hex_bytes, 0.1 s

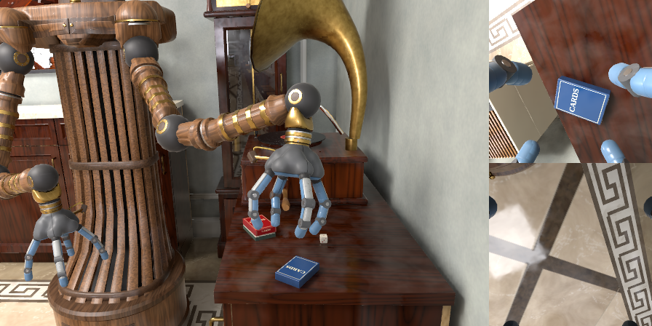R -573 597 1048, 11 99 -5, 34 -8 -94, 195, tips 0 -110 179, 109 0 179, 0 109 179, -109 0 179. L 80 368 787, -17 94 -30, -31 24 92, 115, tips 0 67 179, 67 0 179, 0 -67 178, -67 0 179. Camera 1197, -1 27 96, 100 4 0

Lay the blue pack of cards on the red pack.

8008008008008008000008008008008008008008008008008008008007F37A88277E782A882681800800800800800800800800800800800800
